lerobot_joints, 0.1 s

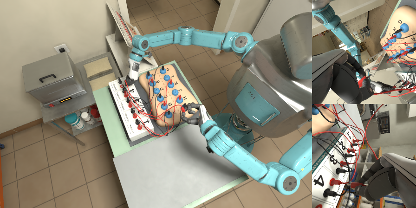R joints 59 63 -29 77 90 -63 -76, 606 -473 1054, 55 -24 -80, 44 90 4, 0, tips 16 35 124, 16 56 125, 6 45 63. L joints 82 10 -56 83 108 -58 -116, 501 -142 1165, 49 -79 -37, 86 50 7, 0, tips 19 -35 107, 19 -57 108, 7 -44 63. Torso joints 303. Base. Camera 757 87 1896, -22 -39 -89, -83 56 -3
{"right_j1.pos": 59.1, "right_j2.pos": 63.3, "right_j3.pos": -29.1, "right_j4.pos": 77.0, "right_j5.pos": 89.7, "right_j6.pos": -63.1, "right_j7.pos": -76.4, "right_grip.pos": 0, "right_thumb_x.pos": 15.8, "right_thumb_y.pos": 34.9, "right_thumb_z.pos": 123.6, "right_index_x.pos": 16.1, "right_index_y.pos": 55.7, "right_index_z.pos": 125.4, "right_middle_x.pos": 6.5, "right_middle_y.pos": 44.8, "right_middle_z.pos": 63.0, "left_j1.pos": 81.9, "left_j2.pos": 10.1, "left_j3.pos": -55.8, "left_j4.pos": 83.2, "left_j5.pos": 107.9, "left_j6.pos": -58.1, "left_j7.pos": -116.0, "left_grip.pos": 1, "left_thumb_x.pos": 18.9, "left_thumb_y.pos": -35.0, "left_thumb_z.pos": 106.9, "left_index_x.pos": 19.0, "left_index_y.pos": -56.5, "left_index_z.pos": 107.6, "left_middle_x.pos": 6.8, "left_middle_y.pos": -44.4, "left_middle_z.pos": 63.1, "t1.pos": 303.2, "forward.pos": 0.0, "left.pos": 0.0, "turn_left.pos": 0.0}

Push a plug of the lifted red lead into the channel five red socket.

{"right_j1.pos": 61.7, "right_j2.pos": 60.8, "right_j3.pos": -28.7, "right_j4.pos": 64.9, "right_j5.pos": 91.1, "right_j6.pos": -64.8, "right_j7.pos": -86.2, "right_grip.pos": 0, "right_thumb_x.pos": 19.1, "right_thumb_y.pos": 54.8, "right_thumb_z.pos": 115.9, "right_index_x.pos": 19.9, "right_index_y.pos": 35.3, "right_index_z.pos": 116.2, "right_middle_x.pos": 6.5, "right_middle_y.pos": 44.8, "right_middle_z.pos": 63.0, "left_j1.pos": 79.0, "left_j2.pos": 7.2, "left_j3.pos": -56.1, "left_j4.pos": 78.6, "left_j5.pos": 109.3, "left_j6.pos": -59.7, "left_j7.pos": -124.3, "left_grip.pos": 0, "left_thumb_x.pos": 19.6, "left_thumb_y.pos": -46.6, "left_thumb_z.pos": 101.4, "left_index_x.pos": 21.2, "left_index_y.pos": -44.6, "left_index_z.pos": 100.0, "left_middle_x.pos": 6.8, "left_middle_y.pos": -44.5, "left_middle_z.pos": 63.1, "t1.pos": 303.4, "forward.pos": 0.0, "left.pos": 0.0, "turn_left.pos": 0.0}
